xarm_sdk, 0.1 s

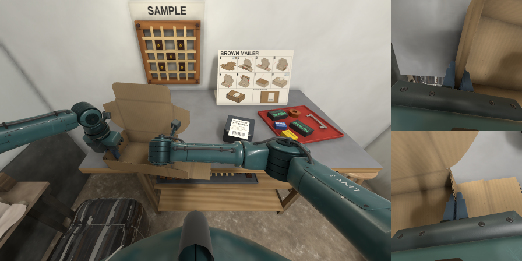R 510 79 894, 68 -5 -73, -8 -100 0, 2. L 491 317 879, 8 -1 -100, -15 -99 0, 9. Base. Head 0 42. Camera 112 0 1351, 74 0 -67, 0 -100 0
right.set_servo_cartesian([510.2, 78.7, 894.2, -179.9, -42.9, -4.7])
right.set_gripper_position(16)
left.set_servo_cartesian([491.3, 316.9, 879.1, -179.9, -4.6, -8.6])
left.set_gripper_position(68)
base.move(0.0, 0.0, 0.0)
head.move(0.0, 42.1)

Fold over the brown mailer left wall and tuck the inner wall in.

right.set_servo_cartesian([511.5, 77.3, 889.4, -180.5, -41.9, -4.4])
right.set_gripper_position(0)
left.set_servo_cartesian([491.4, 315.9, 870.7, -179.9, -4.6, -9.1])
left.set_gripper_position(65)
base.move(0.1, -0.1, 0.0)
